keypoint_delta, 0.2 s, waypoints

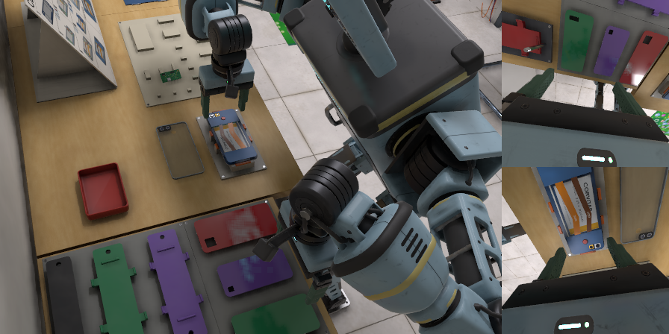R 13 804 794, -1 100 0, -93 0 -36, 77. L 144 715 360, 0 100 0, -36 0 93, 110. Base. Camera 867, 7 79 61, 100 -9 0

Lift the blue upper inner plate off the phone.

R500512499500500503500500501 B500500500
